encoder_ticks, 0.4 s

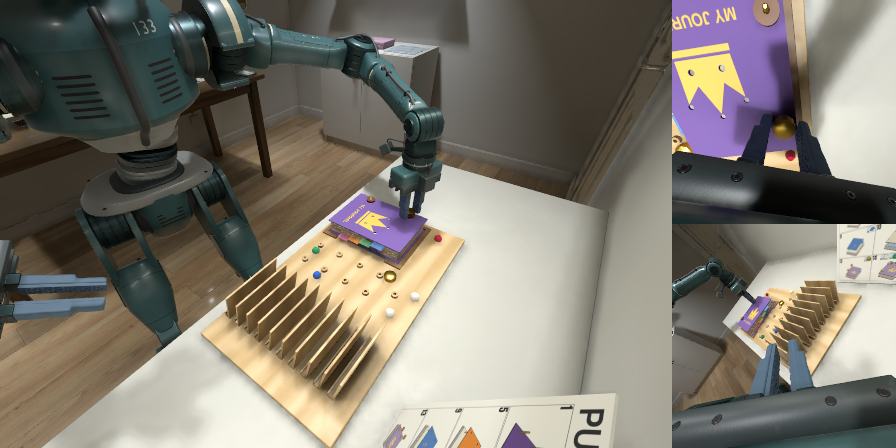R joints 72 78 -86 120 -41 33 -42, 415 -164 236, 26 87 -42, 80 -43 -41, 12. L joints 58 70 -73 93 79 -78 -167, 436 420 67, 0 0 -100, 17 99 0, 30. Torso joints 388. Base. Camera 777 -105 522, -59 50 -63, 66 75 -2
2866,2937,1072,3408,1585,2428,1566,12,2710,2845,1220,3104,2944,1163,144,30,388,0,0,2048

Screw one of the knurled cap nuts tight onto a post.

2866,2937,1072,3408,1585,2428,1566,12,2715,2846,1215,3105,2947,1165,568,30,387,0,0,2048
